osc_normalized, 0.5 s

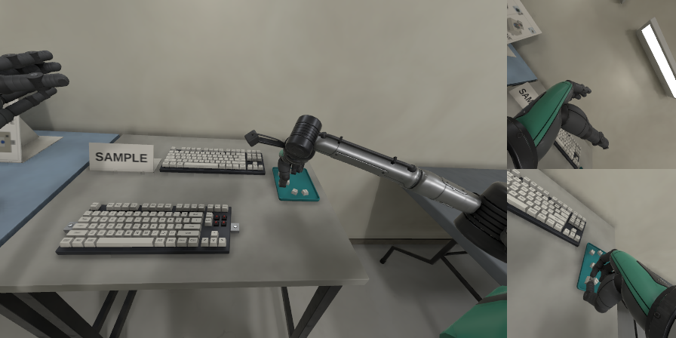R 547 -319 890, -1 -1 -100, 86 -52 0, 3, tips 18 33 106, 19 58 108, 6 45 65, -10 41 58, -22 41 52. L 577 100 1176, 32 -93 17, -94 -34 -6, 96, tips 15 12 123, 21 -106 124, 4 -106 125, -13 -107 122, -28 -104 102. Camera 173 -37 1247, 73 -37 -57, -39 -92 8

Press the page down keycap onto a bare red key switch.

[-0.189, 0.696, -0.011, -0.005, -0.011, 0.197, 1.00, 0.000, 0.000, 0.000, 0.000, 0.000, 0.000, 0.000, 0.000, 0.000, 0.000, 0.000, 0.000, 0.000, 0.000, 0.000, 0.000, 0.000, 0.000, 0.000, 0.000, 0.000, -1.00, 0.000, 0.000, 0.000, 0.000, 0.000, 0.000, 0.000, 0.000, 0.000, 0.000, 0.000, 0.000, 0.000, 0.000, 0.000]
